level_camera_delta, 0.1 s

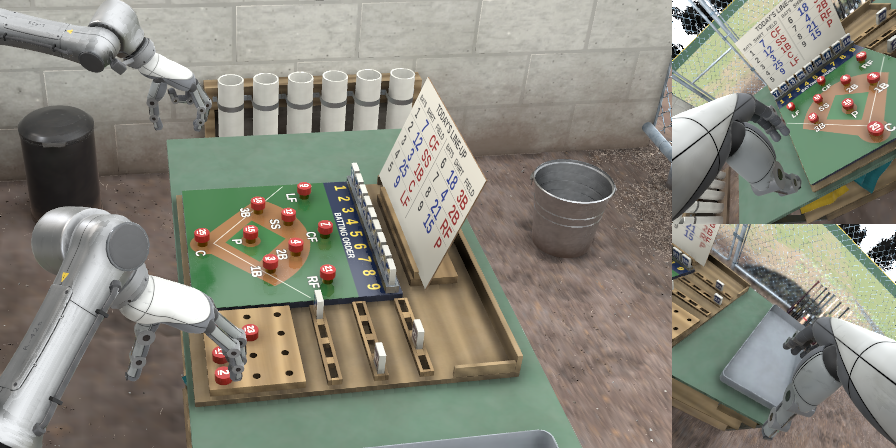R -147 849 904, 0 100 0, 98 0 18, 104, tips 9 -10 133, 25 112 135, 7 113 135, -11 113 131. L -265 975 1724, 1 100 -1, -98 1 -18, 59, tips 12 -13 134, 26 -88 135, 7 -88 135, -11 -43 71. Base. Camera 2039, 3 57 82, 100 -5 0

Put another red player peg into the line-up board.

done
